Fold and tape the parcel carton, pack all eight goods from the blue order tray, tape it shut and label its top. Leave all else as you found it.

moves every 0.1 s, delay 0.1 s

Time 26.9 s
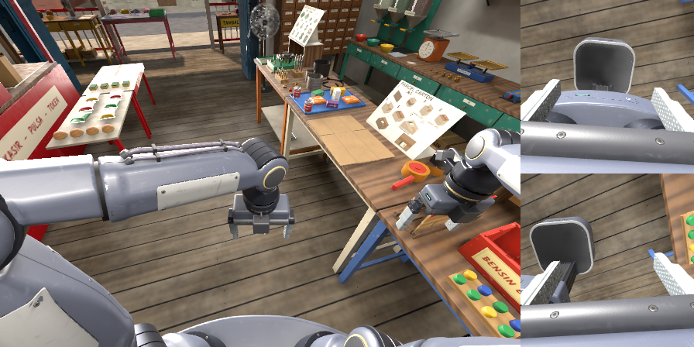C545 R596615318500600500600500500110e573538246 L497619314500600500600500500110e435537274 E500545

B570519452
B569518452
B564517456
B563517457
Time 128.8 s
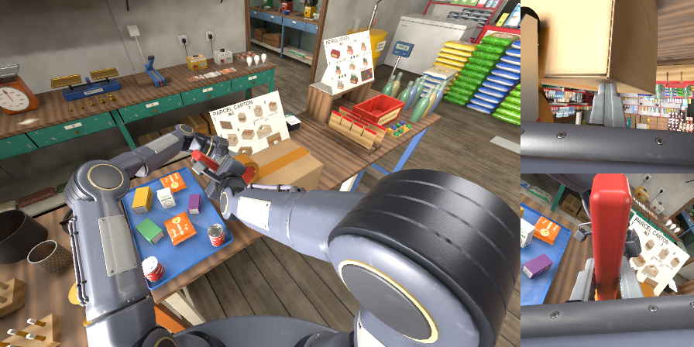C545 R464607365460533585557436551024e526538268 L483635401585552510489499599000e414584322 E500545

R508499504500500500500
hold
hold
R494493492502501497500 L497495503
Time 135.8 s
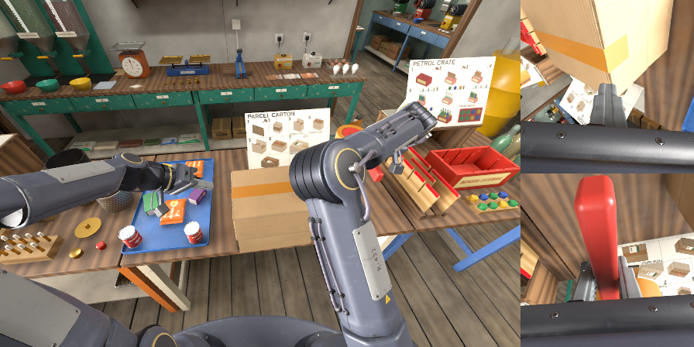C545 R584619383500590543400500500022e521560307 L459624358565565539425564519000e409543270 E500545

B512464533
B509473525
B506482516
hold
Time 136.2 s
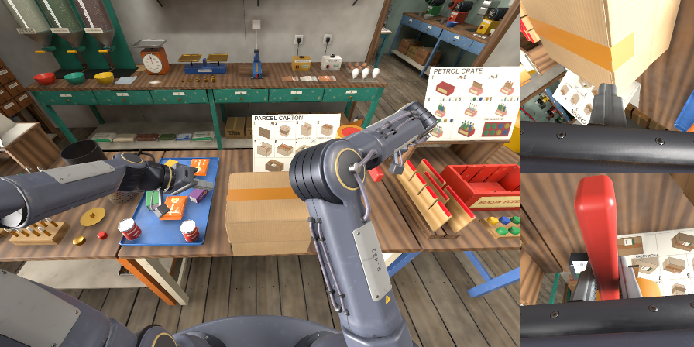C545 R584619382500590543400500500022e521560308 L459624358565565539425564519000e410543270 E500545

hold
hold
hold
hold
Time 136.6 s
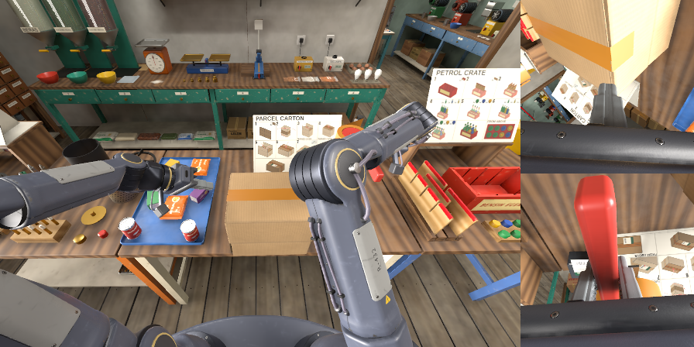C545 R584619383500590544400500500022e523560309 L459624358565565539425564519000e412543270 E500545

R495516483
R488533467
R485540460e480498487
R485540461e483500490
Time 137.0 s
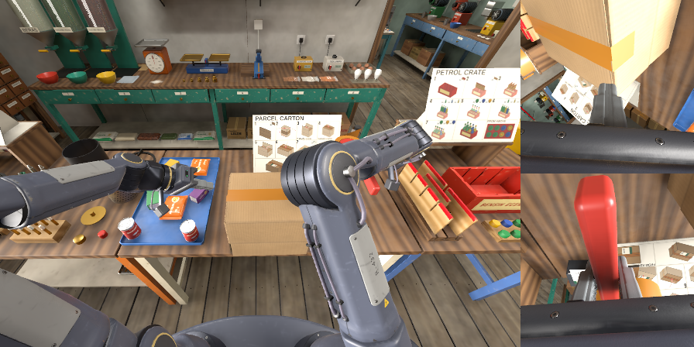C545 R582626376500590544400500500022e519559305 L459624358565565539425564519000e411543270 E500545

R486541462e487499490
R486541461e491497491
R486541460e495498494
R486541461e498499497
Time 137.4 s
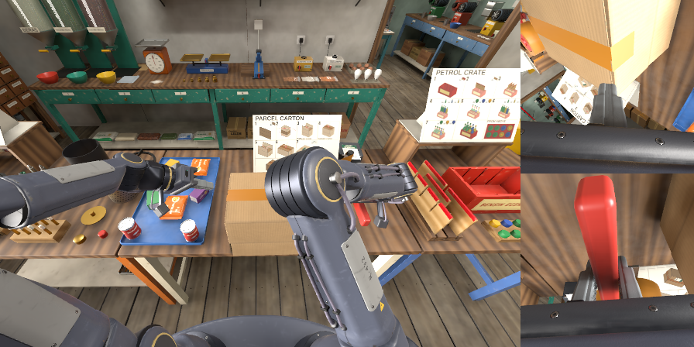C545 R576644360500590544400500500022e513558301 L459624358565565539425564519000e411543270 E500545

R487544464
R489546469
R492550477e504523527
R495551485e501537536
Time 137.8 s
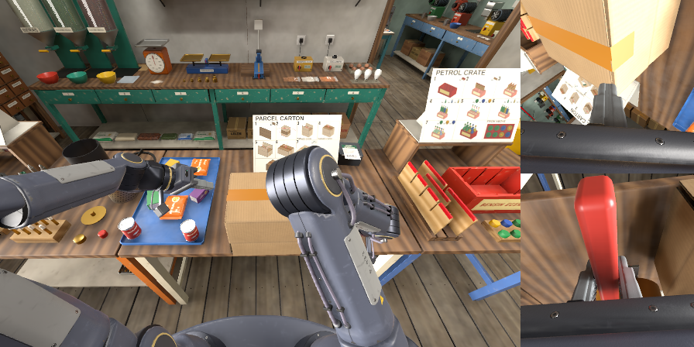C545 R570664346500590544400500500022e513560303 L459624358565565539425564519000e411543270 E500545

R498548492e501541536
R499540497e502539530
R500533499e502535523
R500527499e501529517
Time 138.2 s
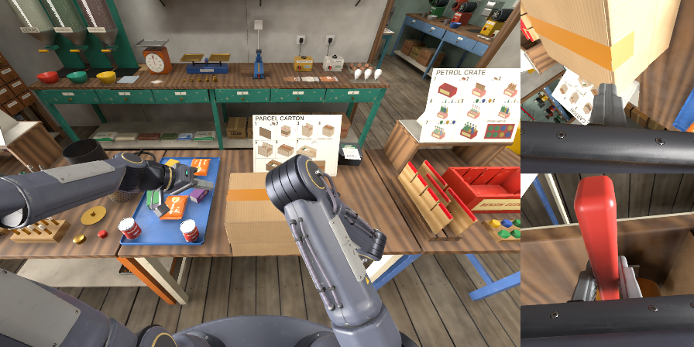C545 R569687341500590543400500500022e514577318 L459624358565565539425564519000e411543270 E500545

R500515499
R500504499500500500528
hold
hold
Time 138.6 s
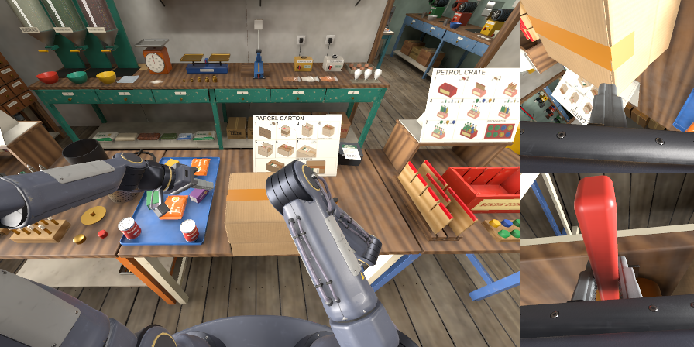C545 R569693341501591542400501500022e514584322 L459623358565565539425564519000e411543270 E500545

hold
hold
hold
hold
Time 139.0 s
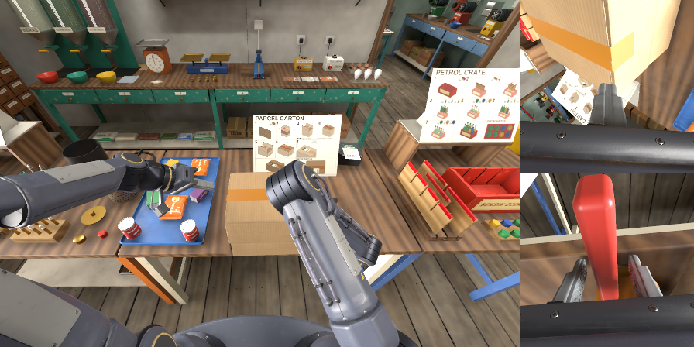C545 R569693341500590543400500500050e514584322 L459624358565565539425564519000e411543270 E500545

hold
R501480500 L500514498500501500500
R500460500500499501500e502459478 L499528498500502500500
R496451502500497506500e512449473 L499534498500503500500
R493454505500494512460e524454476 L499533499
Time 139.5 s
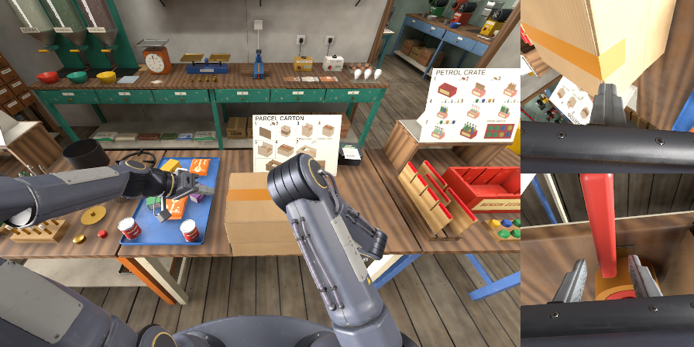C545 R568682342499590543400499499050e515576317 L459631358566565537426564520000e410545274 E500545

R487460515499490519460e535463484 L500535499500502500500
R480468525498488525460e539479496 L501534499500503500500
R475473532498486528500e540494507 L503533499500503500500
R472477533499486528500e536505513 L506531499500502501500
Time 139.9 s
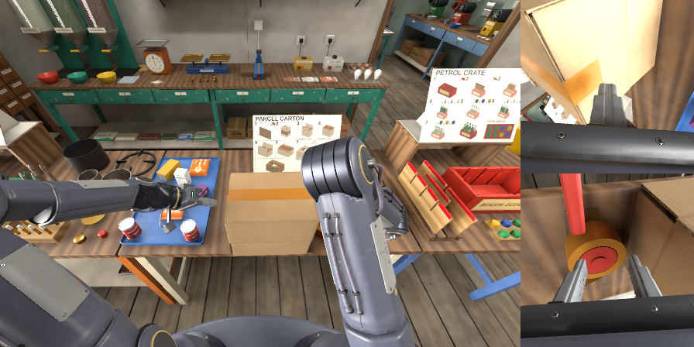C545 R562666350466586539406470485042e527560311 L459646358568565534427564523000e404552284 E500545

R465480527499486528465e532510515 L512529498501502501500
R463484517499487526500e525512515 L516524499501502500500
R474490508500492517500 L512515499500502500500
R489496503500497508500
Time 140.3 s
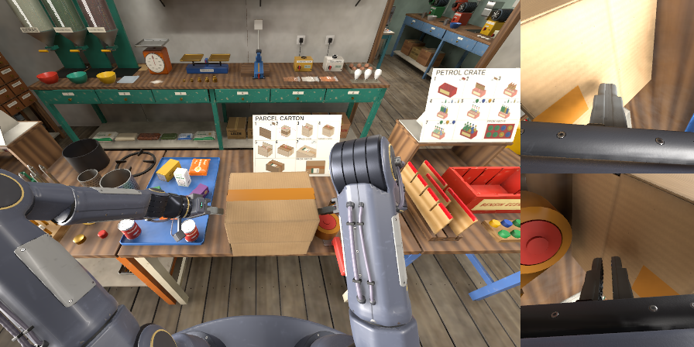C545 R548659360431567527428438470009e540563316 L464658358569565533428564526000e400560292 E500545

hold
hold
R500500499
hold
hold
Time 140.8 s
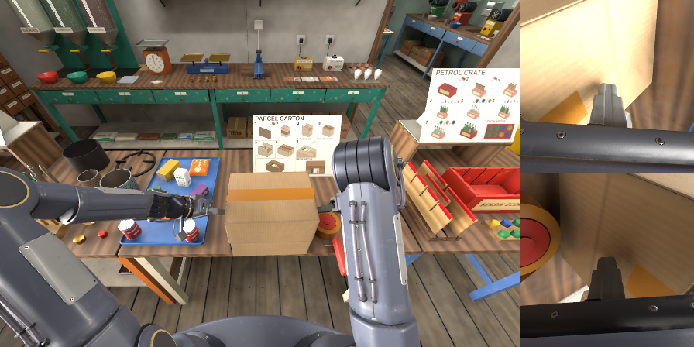C545 R546658360428564527430435469000e542564317 L465659358569565532428564526000e400561294 E500545

hold
R493500499 L505499498500499500500
R486500500501499500500 L509499498
R485499500 L510500499
R489499499 L509500499
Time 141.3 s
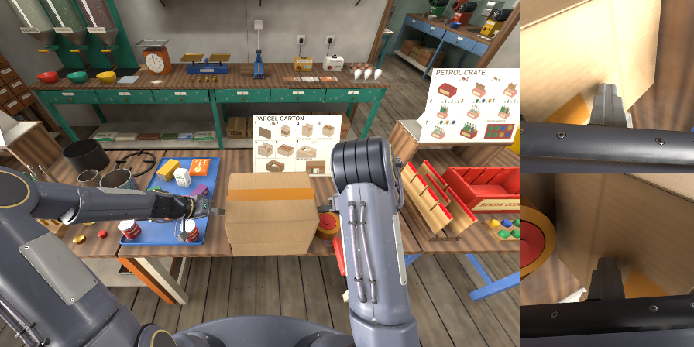C545 R544659360428564527431435468000e540564316 L466659358569565533427564525000e400561294 E500545

hold
hold
hold
R495493498 L505494498
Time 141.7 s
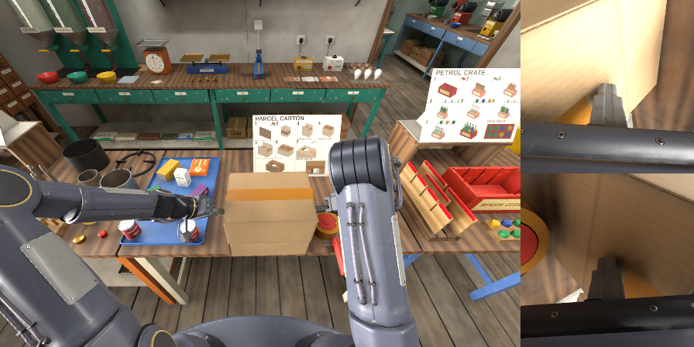C545 R542659360429565527430436468000e539563316 L467659358568565533427563525000e401561294 E500545

R495486498 L505487498
R496478497e494488488 L506477496
R496472496502499501500e495485485 L506471495502501499500
R495473494511498502500e503483483 L506473494512502498500
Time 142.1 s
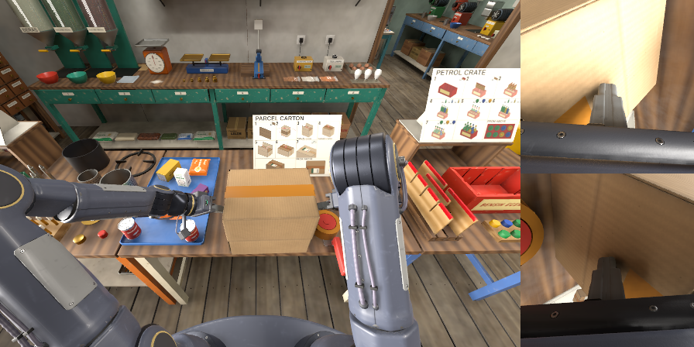C545 R542654360429565527430436469000e539560312 L467654358568566533427563525000e403557291 E500545

R495478494521498504500e512484485 L506478494522502497500
R494481493526497505500e518489489 L505482493526503497500
R494484493525496506500e519495495 L505484493525504497500
R495486494524495507500e520501502 L506486493524506496500
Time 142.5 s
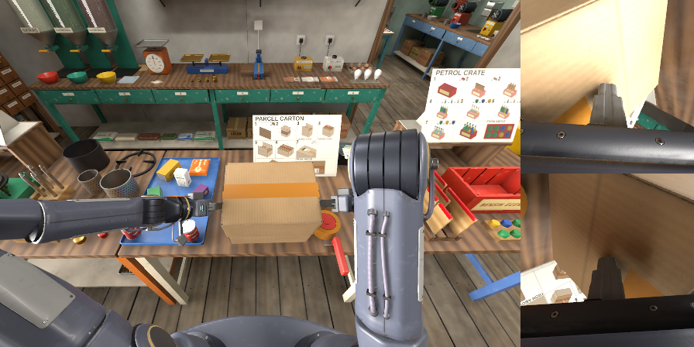C545 R542644358426552543433446449000e542553306 L467644356570552549428554544000e394559282 E500545

R495489494523493507500e520507508 L506487494524508495500
R495490494523491507500e520512513 L505487495524509494500e457567488
R495491494523490507500e519516516 L505488494524510494500e470558491
R495491494523489507500e523516514 L506488495525512494500e483541498
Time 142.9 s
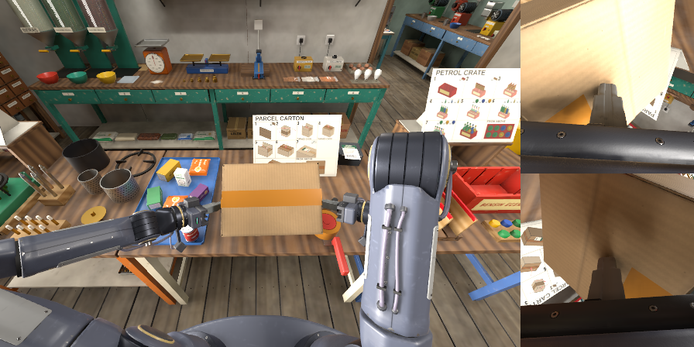C545 R542640356419532549441459430000e551555308 L468640354576533556435542564000e373582275 E500545

R496491494523487507500e530514509 L506489495524513495500e492527505
R496492494523486506500e533514507 L506491496524515496500e496522510
R496495495524485504500e533516506 L506495496524516497500
R495499496523484503500e530518506 L506499496524517499500
